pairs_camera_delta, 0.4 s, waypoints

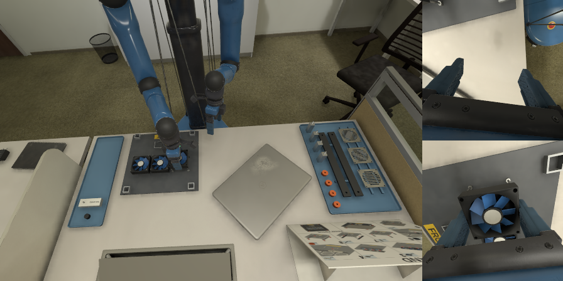R -142 79 904, 6 56 83, 4 83 -56, 79. L 16 -74 940, 1 68 73, 36 -68 64, 94. Base. Camera 1598, -6 -56 -83

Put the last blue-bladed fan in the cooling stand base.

R: position x=+1 y=+14 z=+22 rotation rx=-0.1 ry=+0.0 rz=+0.0 grip=-10 | L: position x=+0 y=+0 z=+0 | base forward=+0 left=+0 turn_left=+0.0
